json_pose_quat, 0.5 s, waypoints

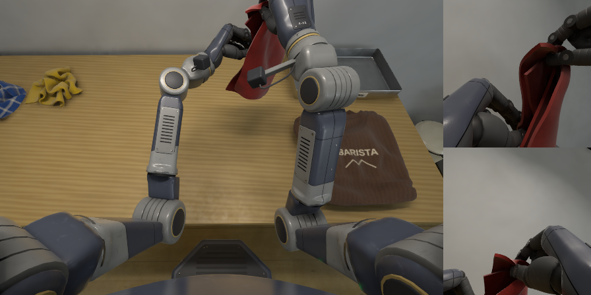R 572 -88 1226, 83 23 -51, 49 13 86, 0, tips 14 53 123, 15 67 125, 6 46 64, -10 43 56, -22 42 51. L 603 -87 1128, 21 -93 -30, -84 -1 -54, 0, tips 16 -36 125, 21 -51 126, 8 -50 126, -12 -47 122, -28 -49 109. Base. Head 0 60. Camera 100 0 1483, 50 0 -87, 0 -100 0
{"right": {"position": [0.572, -0.088, 1.226], "rotation": [0.299, 0.527, 0.689, 0.397], "gripper": 0.000, "thumb": [0.014, 0.053, 0.123], "index": [0.015, 0.067, 0.125], "middle": [0.006, 0.046, 0.064], "ring": [-0.010, 0.043, 0.056], "little": [-0.022, 0.042, 0.051]}, "left": {"position": [0.603, -0.087, 1.128], "rotation": [0.215, 0.450, -0.669, 0.552], "gripper": 0.000, "thumb": [0.016, -0.036, 0.125], "index": [0.021, -0.051, 0.126], "middle": [0.008, -0.050, 0.126], "ring": [-0.012, -0.047, 0.122], "little": [-0.028, -0.049, 0.109]}, "base": [0.000, 0.000, 0.000], "head": [0.000, 1.050]}

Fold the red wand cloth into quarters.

{"right": {"position": [0.571, -0.088, 1.226], "rotation": [0.300, 0.527, 0.689, 0.397], "thumb": [0.021, 0.084, 0.103], "index": [0.022, 0.031, 0.108], "middle": [0.006, 0.045, 0.063], "little": [-0.021, 0.041, 0.052]}, "left": {"position": [0.602, -0.087, 1.128], "thumb": [0.021, -0.077, 0.103], "index": [0.018, -0.027, 0.114], "middle": [0.005, -0.036, 0.119]}, "base": [0.000, 0.001, -0.001], "head": [-0.001, 1.051]}
